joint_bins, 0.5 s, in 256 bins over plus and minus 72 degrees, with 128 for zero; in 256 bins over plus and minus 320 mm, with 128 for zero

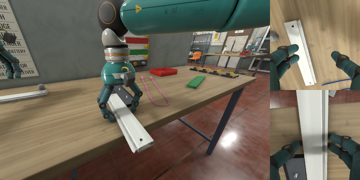R joints 90 23 -73 83 -98 89 140, 446 39 878, -3 -2 -100, -47 89 0, 60, tips 0 -39 145, 12 38 146, -12 37 146. L joints 78 80 -64 79 -84 88 -150, 512 442 963, 0 -2 -100, -98 -22 0, 64, tips 0 41 145, 12 -40 146, -12 -40 147. Torso joints 470. Base. Head 0 24. Camera 200 0 1056, 91 0 -41, 0 -100 0

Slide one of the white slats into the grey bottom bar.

122 143 127 166 124 129 150 123 128 128 128 128 128 128 128 128 128 128 128 128 128 128 128 128 129 128 128 128 128 128 128 128 128 128 128 128 128 128 128 128
